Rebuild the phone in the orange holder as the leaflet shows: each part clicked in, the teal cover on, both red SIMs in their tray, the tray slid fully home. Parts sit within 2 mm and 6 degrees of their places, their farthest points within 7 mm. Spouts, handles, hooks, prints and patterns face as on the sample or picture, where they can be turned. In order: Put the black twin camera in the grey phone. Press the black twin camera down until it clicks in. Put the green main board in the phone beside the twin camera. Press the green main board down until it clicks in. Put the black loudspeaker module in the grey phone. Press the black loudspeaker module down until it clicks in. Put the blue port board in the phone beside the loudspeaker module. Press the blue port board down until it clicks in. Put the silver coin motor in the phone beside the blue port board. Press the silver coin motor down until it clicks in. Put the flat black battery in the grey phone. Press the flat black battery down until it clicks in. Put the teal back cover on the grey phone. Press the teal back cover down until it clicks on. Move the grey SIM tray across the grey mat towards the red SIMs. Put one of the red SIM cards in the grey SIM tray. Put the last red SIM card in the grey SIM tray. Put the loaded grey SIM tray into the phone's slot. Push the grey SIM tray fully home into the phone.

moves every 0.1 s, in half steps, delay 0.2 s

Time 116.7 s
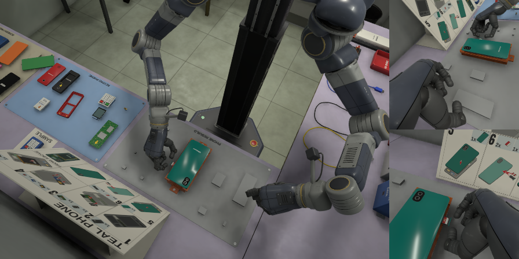C561 R490711333541588476449501414009t517529607i517564608m507543574r490540566l479539560e463683442 L560688305489591539596500527017t517476606i517431608m506457574r490459566l479461559e639662346

hold
hold
Rt501504500i501495500
Rt500505500i501494500
hold
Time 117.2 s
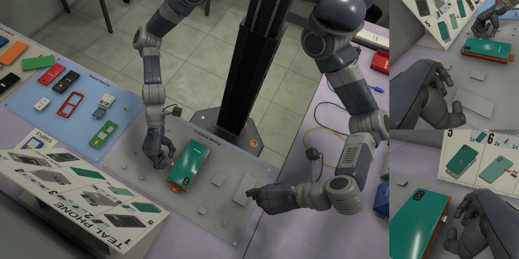C561 R489712334546585474451500413009t517530607i517564608m507543574r490540566l479539560e463683447 L560688305489591539596500527017t517476606i517431608m506457574r490459566l479461559e639662346

Ri501494500
Rt500501500i500494500
Rt500502500i500494500
Rt500503500i500495499
Rt500503500
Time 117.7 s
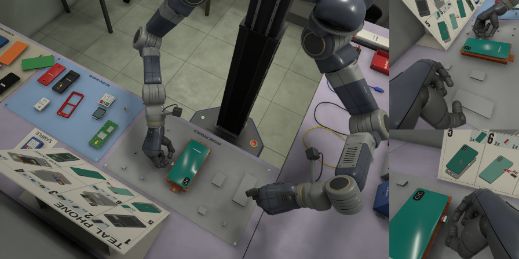C561 R489712334546585474451500413000t517535607i519555609m507543574r490540566l479539560e463683447 L560688305489591539596500527017t517476606i517431608m506457574r490459566l479461559e639662346

Rt500504499
Rt500504500
Rt500505500
Rt500505500
Rt501502498i501497498m499501499r500500499l500500499
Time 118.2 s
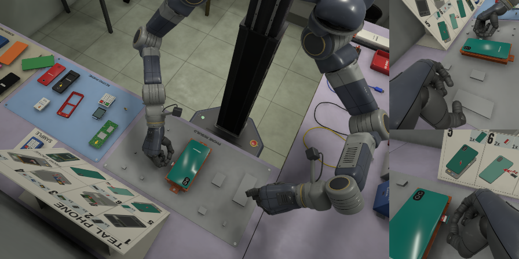C561 R489712334546585474451500413000t517539607i519551608m507543574r490540566l479539560e463683447 L560688305489591539596500527017t517476606i517431608m506457574r490459566l479461559e639662346

Rt501502498m500500498r500500497l500500498
R504498500m500500497l500500497
R508498498m500500497r500500497
R513498495m500500497r500501498l501501498
R517498493r500501498
R517498493t500503498i500496498
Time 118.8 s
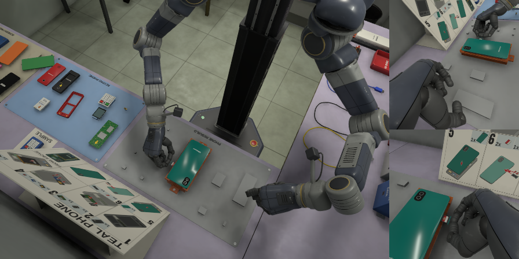C561 R490712333546585474451500413000t518540607i520551608m507543571r490540563l478539557e463683446 L560688305489591539596500527017t517476606i517431608m506457574r490459566l479461559e639662346

R513498495t501506496i501494496m500501498r500500498l500500498
R508498498t501508495i501492495m500500497r500500497
Rm500500497l500500498
R503498501i500493496m500500497r500501497l500501498
R505498501m500500497l500501498
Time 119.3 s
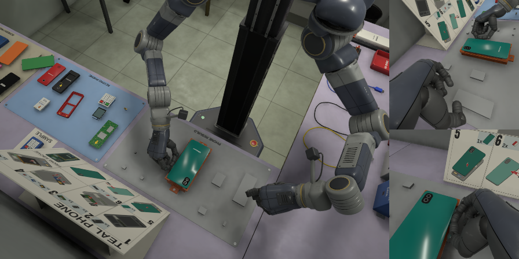C561 R494711331546585474451500413000t517540606i521550607m507544568r490541560l479540554e465684444 L560688305489591539596500527017t517476606i517431608m506457574r490459566l479461559e639662346

Rm500501498r500501498l500501498
Rm500501498
Rt501507496r499501499l500501499
R505498501t500503499i497498499m500501498r499501498l500501498
R502498503t500501499i497500500m500500501r500501500l501500500
R492496509500500500500i498500500m500499503r500500502l501499502
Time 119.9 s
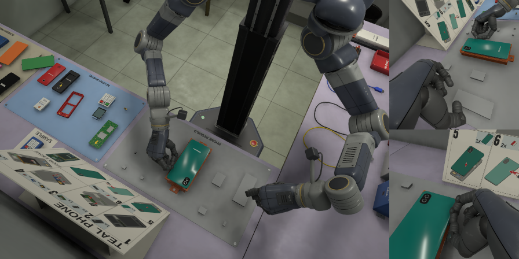C561 R493711331546585474450500413000t517541606i523549607m507545563r490542557l478541551e465684444 L560688305489591539596500527017t517476606i517431608m506457574r490459566l479461559e639662346

R480494514m500499504r500499503l501499503
R479494515t501501499m500499503r500499503l500499503
R482494513m500500502
R489496509
Rm500500501r500500501
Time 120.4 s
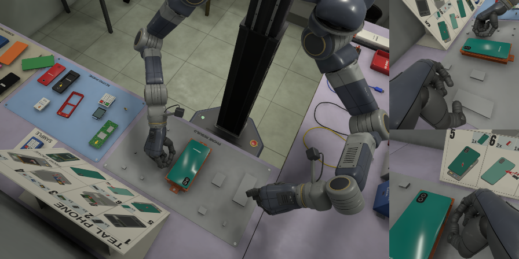C561 R491711333546585474451500413000t517540606i520551608m507544566r490542559l478541553e464684446 L560688305489591539596500527017t517476606i517431608m506457574r490459566l479461559e639662346

Rm500500501
hold
hold
R504500500
R511502496t500502499
R517504493
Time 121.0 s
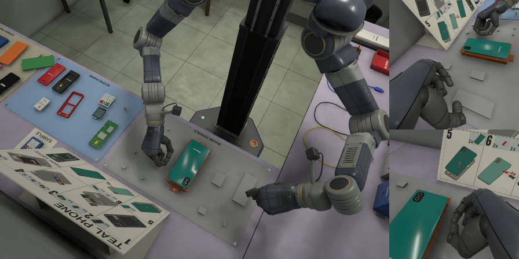C561 R489710334546585474451500413000t517539606i520551608m507544568r490542560l478541554e464683447 L560688305489591539596500527017t517476606i517431608m506457574r490459566l479461559e639662346

R520504491e500500484
R517502493
R511500496
R506500499
hold
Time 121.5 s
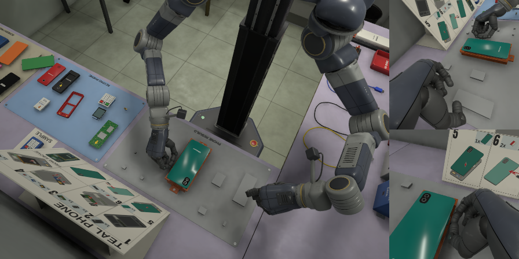C561 R493711332546585474451500413000t517539606i520551608m507544568r490542560l478541554e464684444 L560688305489591539596500527017t517476606i517431608m506457574r490459566l479461559e639662346

R501500502
hold
hold
R499498503
R498498504
R487496510
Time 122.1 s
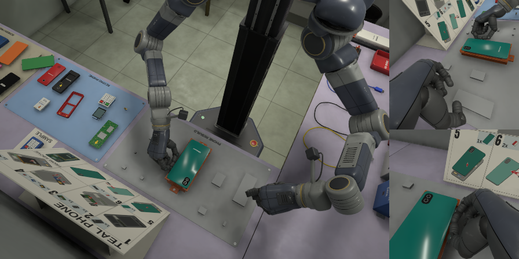C561 R494711331546585474451500413000t517539606i520551607m507544568r490542560l478541554e465684443 L560688305489591539596500527017t517476606i517431608m506457574r490459566l479461559e639662346

R479494515
R479494515
R484494512
R491496508
hold
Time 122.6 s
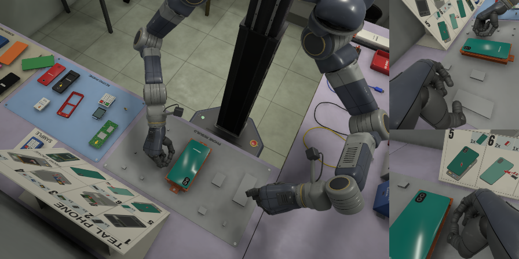C561 R490711334546585474450500413000t517539606i520551607m507544568r490542560l478541554e464684446 L560688305489591539596500527017t517476606i517431608m506457574r490459566l479461559e639662346

hold
R492494509500494500500
R481486518501488502500
R464474533502476503500
R450466545503466505500l501500501e429436525
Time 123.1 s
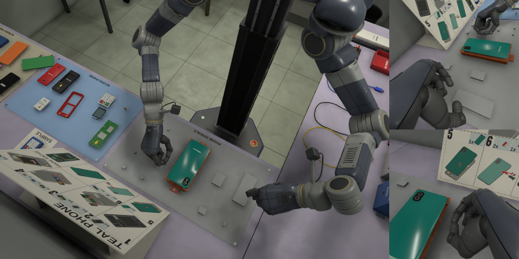C561 R488710335547585475453500412000t517539606i520551607m507544568r490542560l478541554e462683447 L560688305489591539596500527017t517476606i517431608m506457574r490459566l479461559e639662346

R437458555502456508500t500496501i500506501m500500502r500499501e428424531
R429452562502450508500t498486502i498518501m500500504r500498503l501498503
R426446564501448509500t498479501i498524500m500500506r500499505l500499504
R429446564501448509500t498483501i497520499l500499504
R436452558500452507500t500490500r500500502l500500502
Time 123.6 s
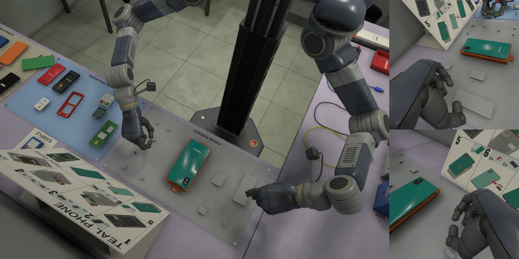C561 R472699349546589495488500401007t516531607i519562609m507544571r490540562l479539556e447667455 L560688305489591539596500527017t517476606i517431608m506457574r490459566l479461559e639662346

R446460550499460505500t500496499r500500501
R461470536500472504500t500498499
R477480525500482504500t501499499e486476496
R491492512501490502500
hold
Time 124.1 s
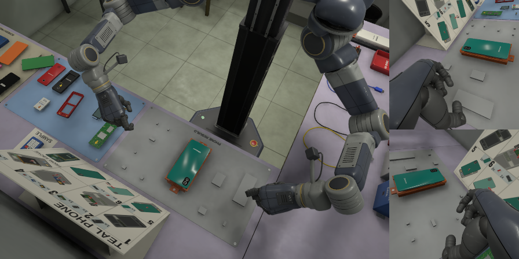C561 R458689363540591509524500403028t515517607i516577607m507544574r490540566l479539559e441657458 L560688305489591539596500527017t517476606i517431608m506457574r490459566l479461559e639662346

hold
hold
R501498502
hold
hold
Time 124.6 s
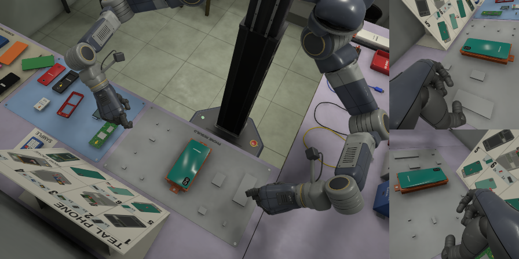C561 R457688363539591511527500404029t516517607i516577607m507544574r490540566l479539559e440655458 L560688305489591539596500527017t517476606i517431608m506457574r490459566l479461559e639662346

hold
hold
hold
hold
hold
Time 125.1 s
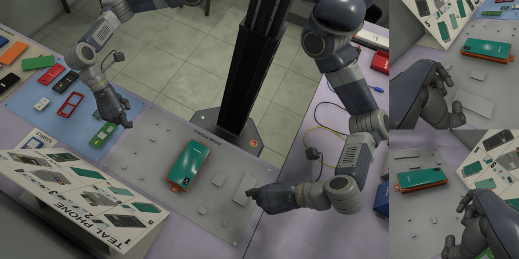C561 R457688363539591511527500404029t516517607i516577607m507544574r490540566l479539559e440655458 L560688305489591539596500527017t517476606i517431608m506457574r490459566l479461559e639662346

done
